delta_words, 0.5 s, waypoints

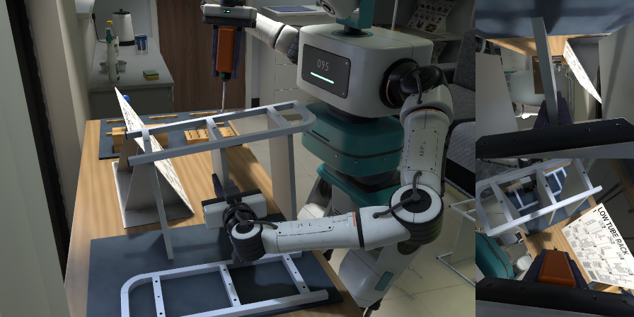R -31 298 1143, -8 98 -18, -94 -2 34, 42. L -41 502 941, -24 1 97, -96 11 -24, 12. Base. Camera 675, 0 43 90, 100 0 0

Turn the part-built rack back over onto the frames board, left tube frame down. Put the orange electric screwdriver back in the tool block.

R left 74 down 44 away 114 tipnear 1 ccw 6 tipleft 2 close 10 L left 5 up 115 away 2 tipaway 8 ccw 1 tipright 30 close 11 B500500500
